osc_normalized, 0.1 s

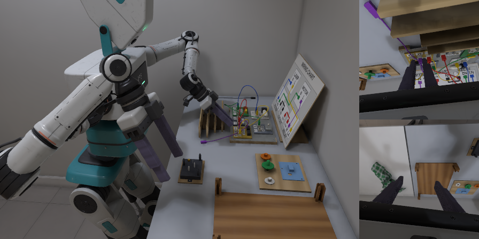R 344 -395 277, 43 -6 -90, 13 99 0, 89. L 472 201 74, 68 4 -73, -5 100 0, 19. Base. Camera 489 -945 699, -18 86 -47, 98 18 -5

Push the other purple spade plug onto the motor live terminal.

[0.000, 0.000, 0.000, 0.000, 0.000, 0.000, -0.39, -0.027, -0.030, 0.016, -0.003, 0.112, -0.001, 0.66, 0.000, 0.000, 0.000]
